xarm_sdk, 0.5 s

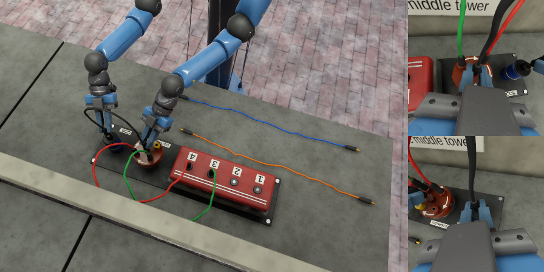R 680 -232 165, 70 26 -66, 35 -94 0, 16. L 684 -76 159, 71 -23 -66, -30 -95 0, 16. Base. Camera 970 198 1007, -40 -10 -91, -30 95 3
right.set_servo_cartesian([680.3, -232.3, 164.5, -179.8, -48.4, 20.5])
right.set_gripper_position(144)
left.set_servo_cartesian([684.2, -76.4, 159.0, 179.7, -48.4, -17.5])
left.set_gripper_position(143)
base.move(0.0, 0.0, 0.0)

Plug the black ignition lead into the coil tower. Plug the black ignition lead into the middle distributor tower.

right.set_servo_cartesian([678.5, -233.6, 140.2, -179.0, -46.3, 20.3])
right.set_gripper_position(4)
left.set_servo_cartesian([682.6, -76.4, 135.0, 179.4, -46.2, -17.7])
left.set_gripper_position(1)
base.move(0.0, 0.1, 0.0)
